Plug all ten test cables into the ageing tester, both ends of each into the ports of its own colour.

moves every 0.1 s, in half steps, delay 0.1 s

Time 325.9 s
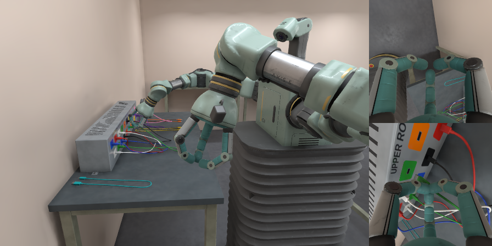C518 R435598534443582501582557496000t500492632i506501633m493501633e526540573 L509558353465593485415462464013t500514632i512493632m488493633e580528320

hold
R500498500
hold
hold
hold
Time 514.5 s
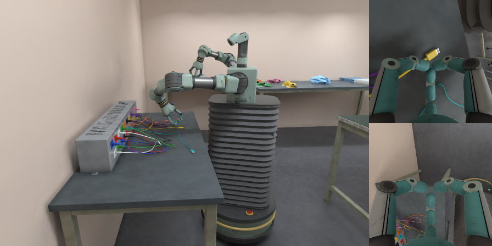C518 R520558747468593521577538449013t500486632i512507632m487508633e599523765 L489615605553584507583446511011t500514633i512493632m489493632e490540543

hold
Lm501501500
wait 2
L508502503500510500500
L515508508500520500500
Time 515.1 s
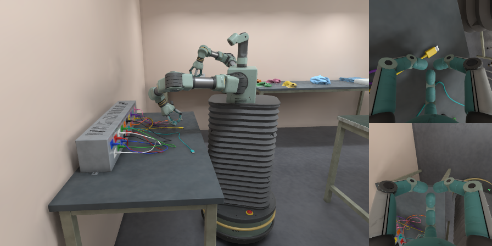C518 R520558747468593521577538449013t500486632i512507632m487508633e599523765 L488615604553584507584446511013t500514633i513493632m488493632e490540543

L522512511500526500500
L520512511500526500500
L515514506500518502500
L508518503
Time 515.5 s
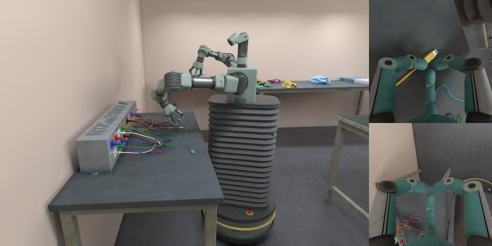C518 R520558747468593521577538449013t500486632i512507632m487508633e599523765 L491618606554584499584446498013t500514633i513493632m488493632e488541548

L504522499
L502524498
L502522498
L502518498t500496500i497502501m503502501
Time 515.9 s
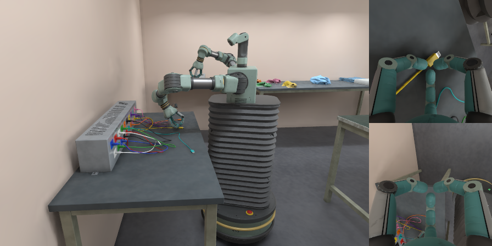C518 R520558747468593521577538449013t500486632i512507632m487508633e599523765 L492621606553585498585447498013t500514633i513493632m488493632e488542549

L500512498t500495500i496502501m504502501
L500508498t500495500i496502500m504502500
L500506498t500495500i495503500m505503500
L500504498t500495500i495502500m505503500
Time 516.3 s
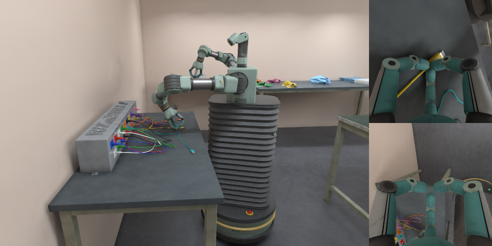C518 R520558747468593521577538449013t500486632i512507632m487508633e599523765 L492624606553585498585447498005t500510633i510495633m491495633e488544549

L500506498t500500499i495502500
L500506498t500500499i495503499m505503499
Li494503499m506504499
Li494503499m504501499
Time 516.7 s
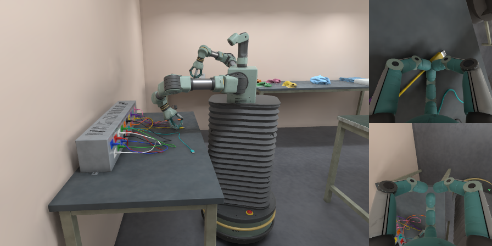C518 R520558747468593521577538449013t500486632i512507632m487508633e599523765 L491624607553585498585447498001t500510633i507497634m493497634e487544549

Lt500496498i493502495m507502495
Lt500494497i491502494m509502494
L505500495i491503493m510503493
L503498495t500494497i490503493m510503493
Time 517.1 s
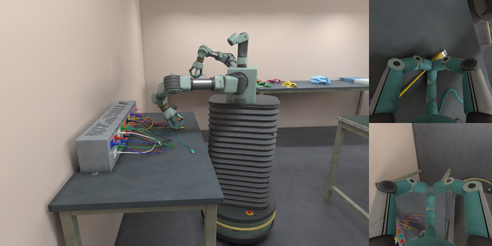C518 R520558747468593521577538449013t500486632i512507632m487508633e599523765 L491624607553585498585447497000t500509633i507499634m493499634e487544550

L503496495t500494496i489504492m511504492
L504494497m512504491
L504492497t500493495i488505491m513505491
Li487505490m513505490
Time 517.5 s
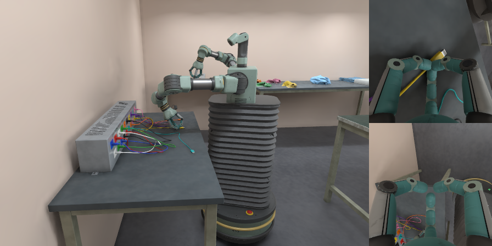C518 R520558747468593521577538449013t500486632i512507632m487508633e599523765 L491624606553585498585447498000t500509633i507499634m493499634e487544549

L502492498t500492494i486505489m514505489
L502488498i486506489m515506489
L502482498t500491494i485506488m515506488
L502474500t500491493i485507487m516507487
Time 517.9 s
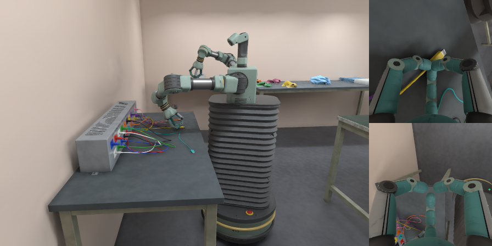C518 R520558747468593521577538449013t500486632i512507632m487508633e599523765 L491622606553585498585447498000t500509632i507499634m493499634e488544549

L502468500t500490493i484507487
L502464498i483507486m517507486
L502468498t500489492i483508485m518508485
L502474498i482508484m518508484
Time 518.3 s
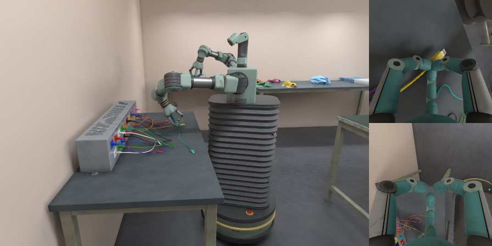C518 R520558747468593521577538449013t500486632i512507632m487508633e599523765 L491617606553585498585447498000t500508633i507499634m493499634e488540548

Lt500488491i481508484m519508484
L502492498i481509483m520509483
L502496498t500487490i480509482m520509482
Li479509481m521509481
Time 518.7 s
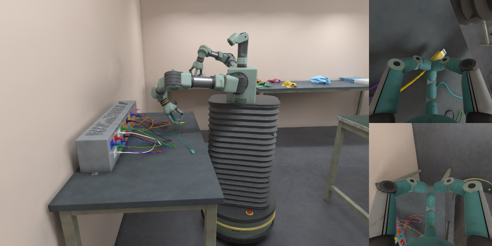C518 R520558747468593521577538449013t500486632i512507632m487508633e599523765 L491615606553585498585447498000t500508633i507499634m493499634e488539548

Lt500487489i479510480m521510480
L504496497t500486489i478510480m522510480
L514490498500492500500t500486488i478510479m522510479
L524484499502482500500t500485488i477511478m523511478
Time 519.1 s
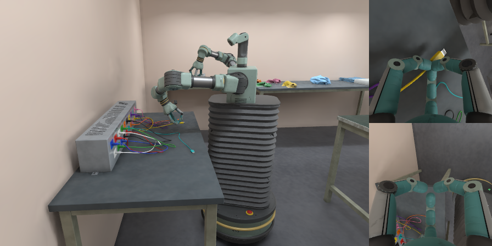C518 R520558747468593521577538449013t500486632i512507632m487508633e599523765 L492615606553585499585447498000t500508633i506499634m494499634e488539548

L532478498502468498500t500485487i477511477
L536474497502460498500t500484487i476511477m524511477
L538470497500454498500t500484486i476511476m524511476
L542468498500454500500t500483486i475512475m525512475e526492440
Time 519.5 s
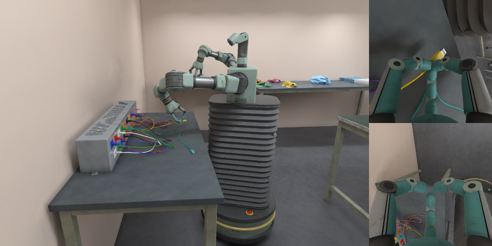C518 R520558747468593521577538449013t500486632i512507632m487508633e599523765 L496611607553584508583446513000t500508633i506499634m494499634e490539541

L544462496500454500500t500483485i475512474m525512474
L546458494502454500500i474512473m526512473
L543454490502452498500t500482484i474512472
L539452487502452498500i473513472m527513472
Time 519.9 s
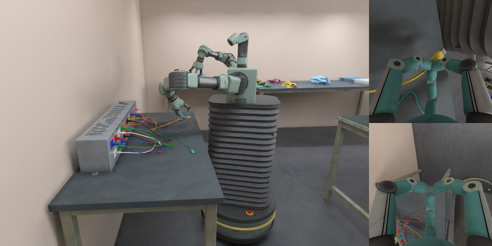C518 R520558747468593521577538449013t500486632i512507632m487508633e599523765 L503605607549584523577446535000t500508633i506499634m494499633e495538530

L532448481500452498500
L527446478500452498500
L518444473500454498500
L512444472502454500500
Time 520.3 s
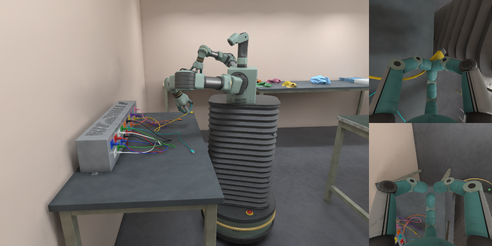C518 R520558747468593521577538449013t500486632i512507632m487508633e599523765 L508597604541584536563446555000t500508633i506499634m494499634e503536518

L502446467502454500500
L495448466500454500500
L487450465500454498500
L479454467500454498500
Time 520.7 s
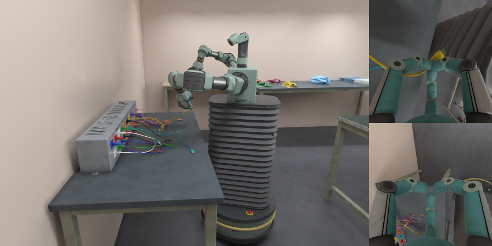C518 R520558747468593521577538449013t500486632i512507632m487508633e599523765 L508587598528584547543445572000t500508633i506499634m494499634e516535505

L469462468502452500500
L461468469500452500500
L456476472500452500500e533500475
L452484474500454500500e526498482
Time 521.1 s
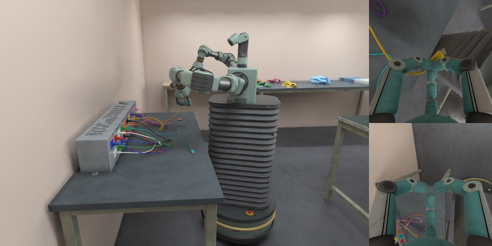C518 R520558747468593521577538449013t500486632i512507632m487508633e599523765 L501581593514583553521445581000t500508633i506499634m494499634e523535498

L449490479500454500500
L447496481500454500500
L445498483500454502500
L445502485500452502500
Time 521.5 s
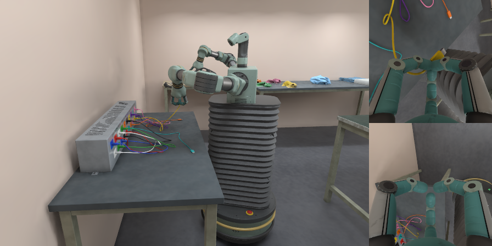C518 R520558747468593521577538449013t500486632i512507632m487508633e599523765 L491580590499583555498445583000t500508633i506499634m494499634e526536496

L446506487500452502500
L446508489502452500500
L446508489502454500500
L444508492500454500500
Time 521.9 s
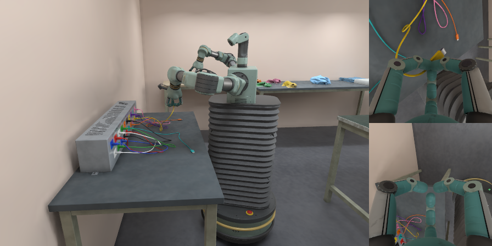C518 R520558747468592521577538449013t500486632i512507632m487508633e599523765 L481582588484583553475444579000t500508633i506499634m494499633e527537496

L446510491500454502500
L447512493500452502500
L447512493500452502500e480490515
L447512493500452500500
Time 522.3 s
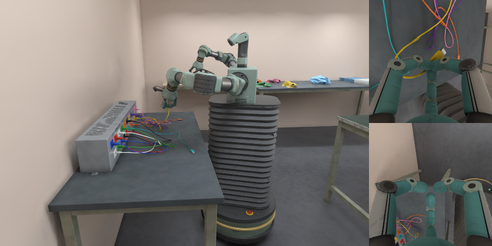C518 R520558747468593521577538449013t500486632i512507632m487508633e599523765 L471584587469583547455444569000t500508633i506499634m494499633e524536498

L445512494500452502500
L447514493502452502500
L447516495500454502500
L447516495500454500500
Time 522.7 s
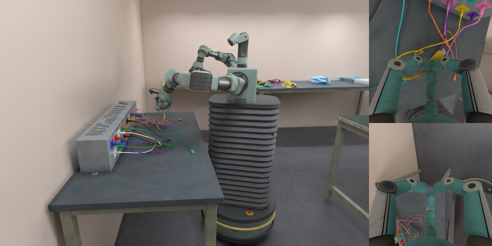C518 R520558747468592521577538449013t500486632i512507632m487508633e599523765 L462587586458582538439443556000t500508633i506499634m494499633e521535500

L447518497500452500500
L445518498500452500500
L447520499500452502500
L447520499500452502500e454492549
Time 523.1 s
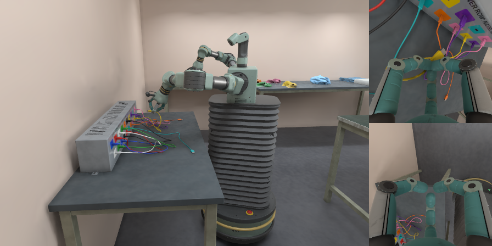C518 R520558747468593521577538449013t500486632i512507632m487508633e599523765 L452590585450583525426444537000t500508633i506499634m494499633e514534506

L449520499500452502500i473512471
L451518499500454502500
L454516500500454500500
L456516500500456500500
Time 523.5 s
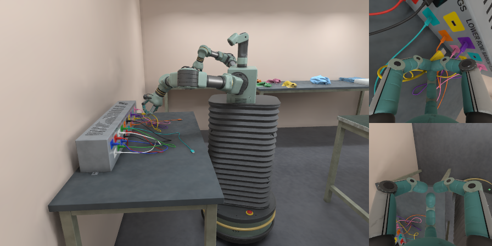C518 R520558747468593521577538449013t500486632i512507632m487508633e599523765 L443594584444582510419443515000t500508633i506499634m494499633e507533514

L449516499500466500500
L445516498
L449510495
L461506495
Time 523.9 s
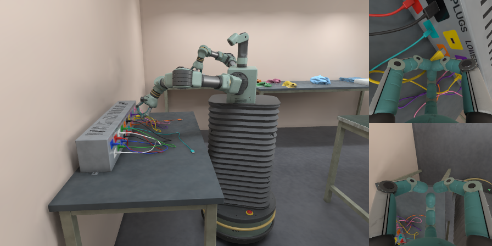C518 R520558747468593521577538449013t500486632i512507632m487508633e599523765 L433597584443582500418443500000t500508633i506499634m494499633e500535523

L477500497500500502500
hold
hold
hold
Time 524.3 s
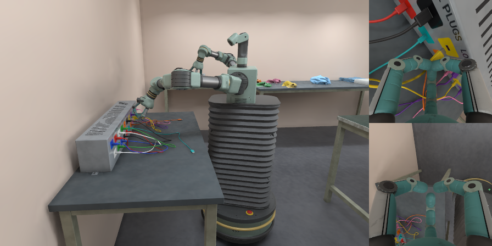C518 R520558747468592521577538449013t500486632i512507632m487508633e599523765 L429598584443582500418443500000t500508633i506499634m494499633e499535524

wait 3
L502496500
hold
hold
L498498500
L496498501
L494498501
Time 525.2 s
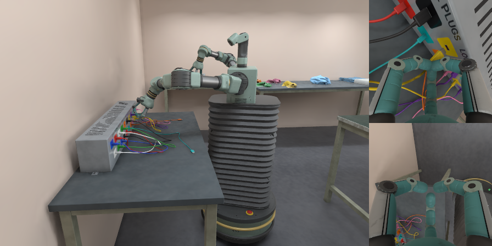C518 R520558747468593521577538449013t500486632i512507632m487508633e599523765 L429598584443582500418443500000t500508633i506499634m494499633e499535525

L494496501
L494496501
L492496501
L494500501
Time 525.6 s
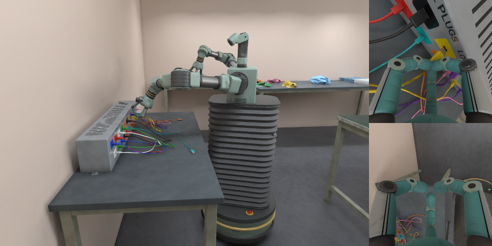C518 R520558747468593521577538449013t500486632i512507632m487508633e599523765 L428598585443582500418443500000t500508633i506499634m494499633e498536526

L494502503
L496506503
L496506503
L496504501
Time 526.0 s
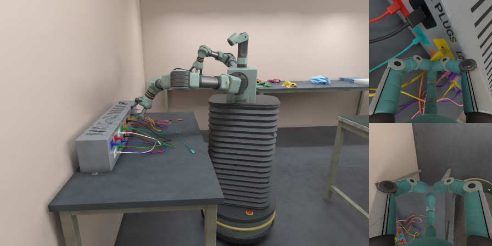C518 R520558747468593521577538449013t500486632i512507632m487508633e599523765 L426599585443582500418443500000t500508633i506499634m494499633e498536527

L496500501
L494496499
L491494495t500483486i475512475m525512475
L491494493t500482484i473513472m527513472
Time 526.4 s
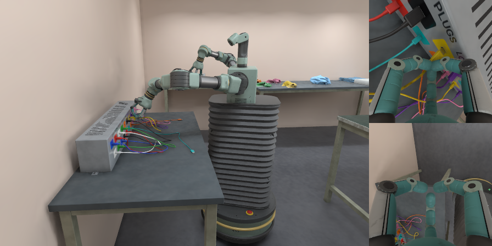C518 R520558747468592521577538449013t500486632i512507632m487508633e599523765 L426599585443582500418443500000t500508633i506499634m494499633e497536527

L489494493i473513471
L487494494
L485494496
hold
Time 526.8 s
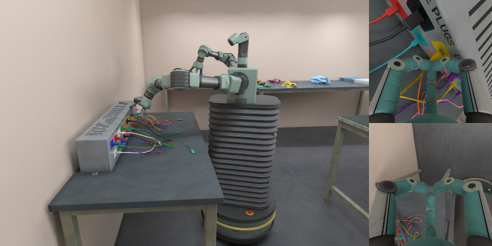C518 R520558747468592521577538449013t500486632i512507632m487508633e599523765 L425598585443582500418443500000t500507633i506499634m494499633e497536527

hold
hold
hold
L487500496
L483500496501500504500
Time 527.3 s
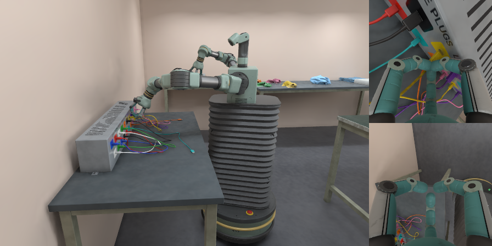C518 R520558747468592521577538449013t500486632i512507632m487508633e599523765 L425598585443582500418443500000t500507633i506498634m494498634e497536527

L477500495t500482484
L473498496499500506500
L467496494
L471496496m527514471
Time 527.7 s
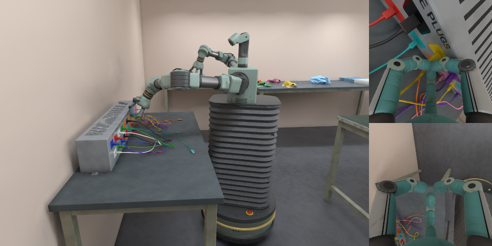C518 R521558747468592521577538449013t500486632i512507632m487508633e599523765 L423598585442582500418442500000t500506633i506498634m494498634e497537528

L473498496
L475502497
L484502498
L492500497i473515472m527516472e500498500
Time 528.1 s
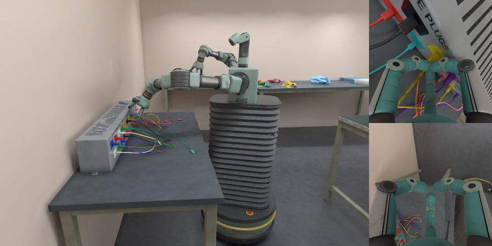C518 R521558747468592521577538449013t500486632i512507632m487508633e599523765 L423598584442581499419442500000t500505632i507497633m494496633e496537529

L500500498e503494495
L506500499i473515472e503494495
hold
hold
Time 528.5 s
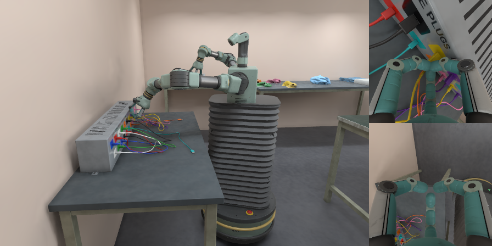C518 R520558747469593521577538449013t500486632i512507632m487508633e599523765 L423598585441581499419441500000t500506633i507497633m494497633e497536528

hold
L500498498
hold
L502498500t500486486i476513476m524513476
L506500499t500496493i489505488m511506488
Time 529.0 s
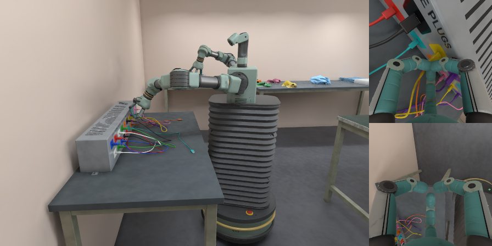C518 R520558747468592521577538449013t500486632i512507632m487508633e599523765 L424598585441581499419441500000t500506633i507498633m494497634e497536528

L508500499t500507498i503497497m496497497
L512500500t500510500i508493499m491494499
L516498500i509492500m491492500
L518496500
